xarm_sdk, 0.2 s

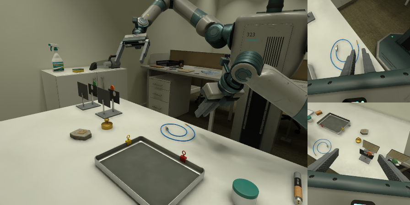R 471 -510 249, 66 32 -68, 34 -93 -10, 128. L 475 -96 90, -31 -57 -76, -87 49 -2, 21. Camera 1100 186 348, -73 -61 -32, -65 76 3
right.set_servo_cartesian([470.9, -510.1, 249.0, -171.8, -46.4, 14.3])
right.set_gripper_position(850)
left.set_servo_cartesian([475.4, -95.8, 90.2, -178.5, -40.4, -120.5])
left.set_gripper_position(137)

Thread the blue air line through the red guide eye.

right.set_servo_cartesian([470.8, -510.1, 249.0, -171.8, -46.5, 14.3])
left.set_servo_cartesian([464.4, -133.2, 56.2, -180.1, -40.1, -123.5])
